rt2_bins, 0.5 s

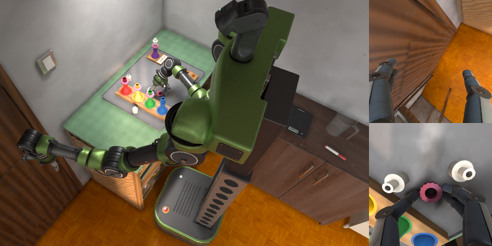R 446 -358 22, 0 0 -100, -72 -70 0, 44, tips 0 -31 145, 12 30 147, -12 30 147. L 707 354 145, 47 10 -88, -86 -18 -48, 126, tips 0 75 145, 12 -74 147, -12 -74 147. Base. Camera 4 596 1325, 14 -53 -84, -92 -39 9

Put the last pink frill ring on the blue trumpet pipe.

0 128 129 147 128 128 132 204 128 131 128 128 126 127 128 126 127 128 128 128 128 128 128 0 128 128 128 128 128 128 128 128 128 128 128 128
